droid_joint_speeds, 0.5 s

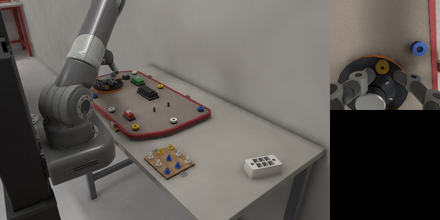R joints -38 49 39 83 -53 71 -107, 351 564 941, 0 0 -100, -99 15 0, 31, tips 0 -29 176, 30 125 157, 0 26 178, -30 123 159. Torso joints 763. Base. Camera -54 -757 1516, 43 76 -48, 86 -51 -2

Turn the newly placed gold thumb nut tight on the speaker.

[0.04, -0.04, 0.01, 0.11, 0.02, -0.07, 0.05, 0.80, 0.000, 0.005, 0.000, 0.000, 0.000, 0.000, 0.000, 0.000, 0.000, 0.000, 0.000, 0.000, 0.000, 0.000, 0.000, 0.000]
